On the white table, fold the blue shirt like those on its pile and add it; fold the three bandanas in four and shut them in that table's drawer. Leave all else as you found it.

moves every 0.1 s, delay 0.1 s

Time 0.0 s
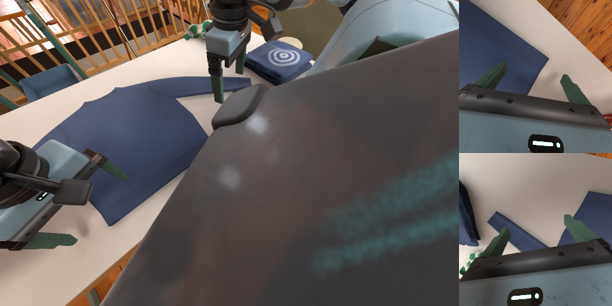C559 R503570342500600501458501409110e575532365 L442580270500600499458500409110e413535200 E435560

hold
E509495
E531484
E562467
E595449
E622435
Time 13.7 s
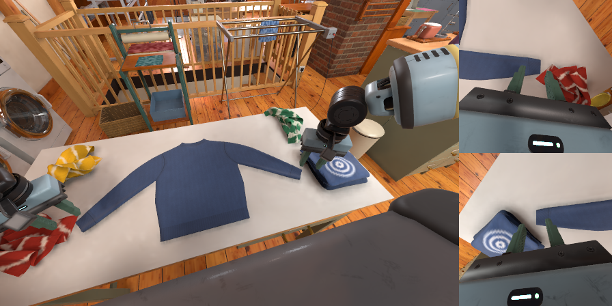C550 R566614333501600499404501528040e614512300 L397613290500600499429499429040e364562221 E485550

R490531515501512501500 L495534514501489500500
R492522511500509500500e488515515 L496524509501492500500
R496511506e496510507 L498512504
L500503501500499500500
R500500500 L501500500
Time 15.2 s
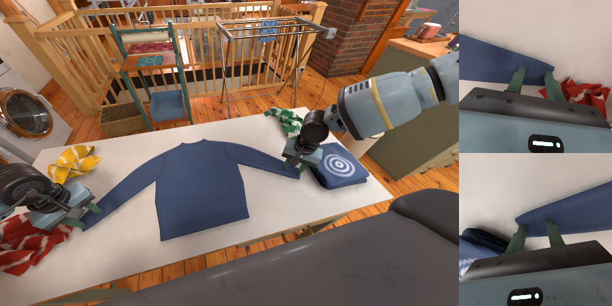C550 R562631339500600500410500543040e606520309 L395631296500600500441500419040e366568225 E485550

L500504500
R500503500 L500503500
R500502500
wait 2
R500502500500501501490 L500503500500500500490
R500502500500501500490 L500503500500500500490
R500503500500500500490 L500503500500500500490
R500503500500500500490 L500503499500500499490
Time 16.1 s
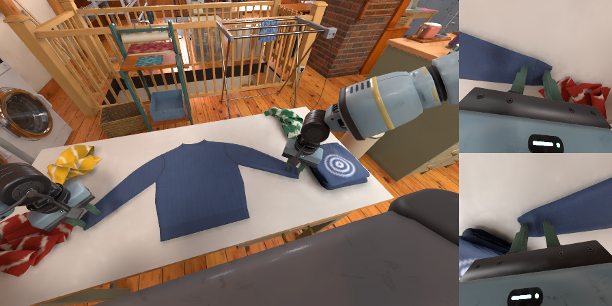C550 R562631339500600500410500544027e606520309 L395630296499600500441499419030e366568225 E485550

R500502500500500500490 L500503499500500499490
R500502500500500500490 L500503500500500500490
R500503500500500500491 L500503500500500500490
R501503499500500500494 L500503500500500500494
L500503500500500500495
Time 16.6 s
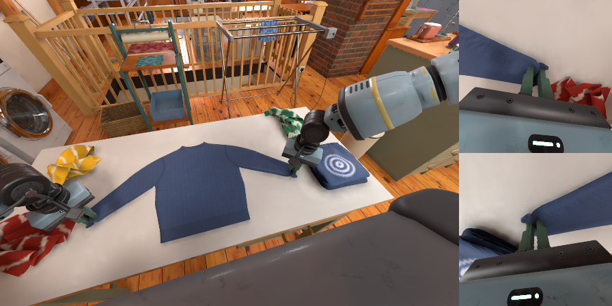C550 R562631339500600500410500544005e606520309 L395630296500600500441500419005e366568224 E485550

hold
hold
R500502500
R500502500499500500490
R501503499
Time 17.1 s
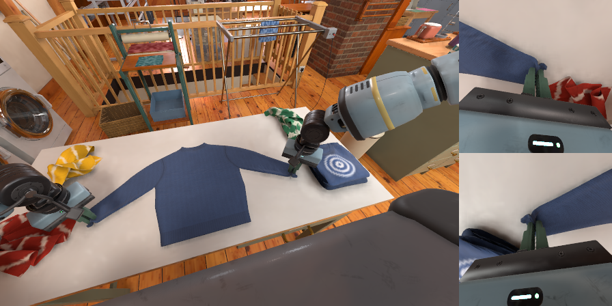C550 R562631339500600500410500544004e606520309 L395630296499600500441500419005e366568224 E485550

R501503499
hold
hold
hold
L500504500
hold
L500503499
hold
hold
hold
hold
hold
hold
R501502499
L500504500
R501503499
L500503500
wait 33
R496496500500497500500e503502499
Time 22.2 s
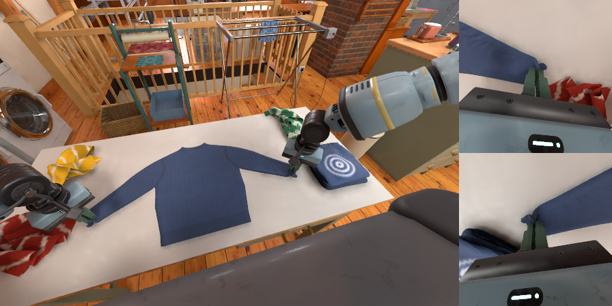C550 R562631339500600500410500544004e606520309 L395630296499600500441500419005e366568224 E485550

R490490499500494500500e505503498
R484483499500491500500e500498499
R479477499500488500500e495492500 L500503499
R475474500500487500500e495495501
R475475499500487500500e494497502
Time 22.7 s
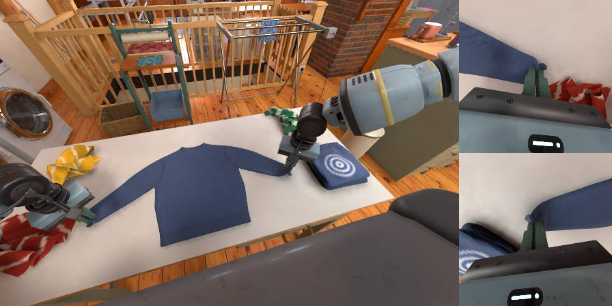C550 R554622339500600500404500529004e606519308 L395630295499600500441500419005e366568224 E485550

R475477498499486500500e493498503
R473477500500485500500e491501505
R472480500500485500500e491503506
R471480499500485500500e489504507
R471482499500484500500e487505508
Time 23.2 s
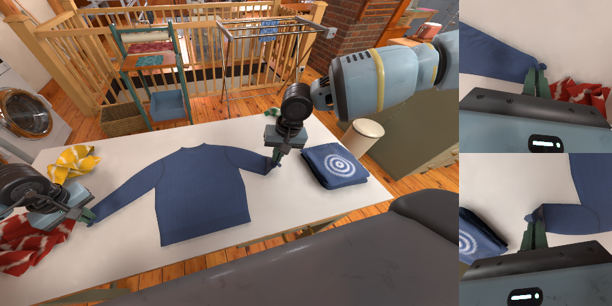C550 R541611339500600500400500505004e603519310 L395630295499600500441500419005e366568224 E485550

R470483500500483500500e485506509
R469486500500483500500e482507510
R469489499500484500500e481508510
R470491499500484500500e479505509
R471493499500484500500e478503508
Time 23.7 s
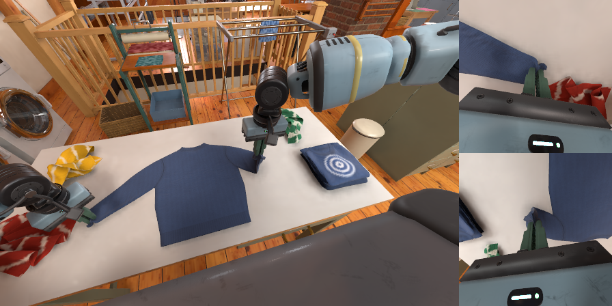C550 R523602338500600500404500472004e591522316 L395630295499600500441500419005e366568224 E485550

R477496500500488501500e484508507
R485499500500492501500e493515506
R489500500500493500500e497520506
R488500499500493500500e496530507 Le500503499
R487500498500493500500e496549508
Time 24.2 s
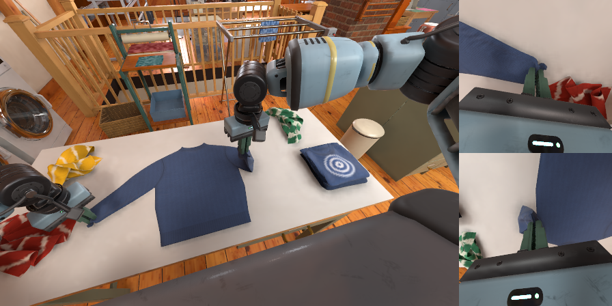C550 R513600338500600500411500454004e586532320 L395630295499600500441500419005e366568224 E485550

R492499501e497548505
R498501502500499500500e500527501
R500500501
hold
hold
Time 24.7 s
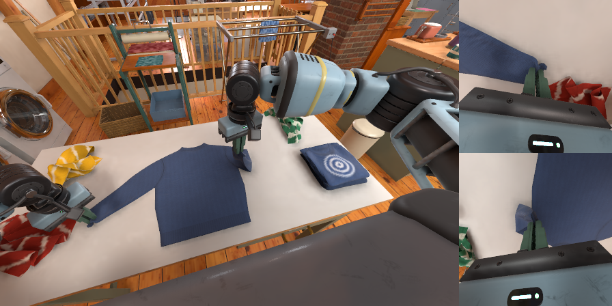C550 R510600338500600500414500450004e585545321 L395631296499600500441500419005e366569224 E485550

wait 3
L500503500
R501500500 L501503501 B500500501
R503500500 L502503502 B500500504
R505500500500501500500 L504503504500501499500 B500500506
R507501501500502500500 L505503506500502499500 B500500508
R509501501500502500500 L506503508500503500500 B500500510
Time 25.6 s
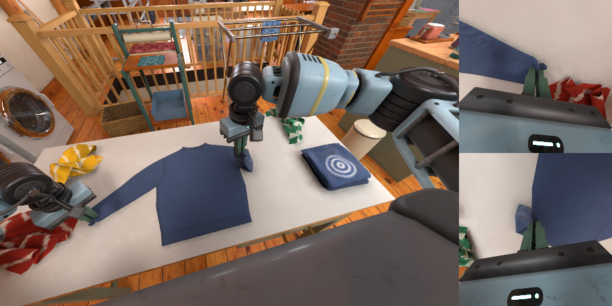C550 R512600338500600500413500450004e587545321 L396631297500600500440500420005e367569226 E485550

R511500500500502500500 L508503509 B500500512
R512500499500503500500 L509503510500502500500 B500500513
R514500499500503499500 L510503512500503500500 B500500515
R515500499500503499500 L512503513500504500500 B500500517
R516500500500504500500e515503495 L513503514500504500500 B500500519
